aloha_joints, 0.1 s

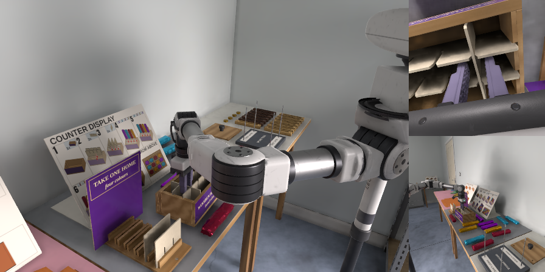R joints -27 92 96 105 89 85 129, 688 -205 95, 0 1 -100, 44 90 0, 23. Torso joints 666. Base. Camera 641 597 633, -1 -91 -40, -100 -1 3
[-0.479, 1.605, 1.667, 1.831, 1.560, 1.477, 2.252, 0.20, 0.666, 0.000, 0.000, 0.000]

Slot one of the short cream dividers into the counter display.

[-0.480, 1.605, 1.667, 1.832, 1.560, 1.476, 2.252, 0.22, 0.666, 0.000, 0.000, 0.000]
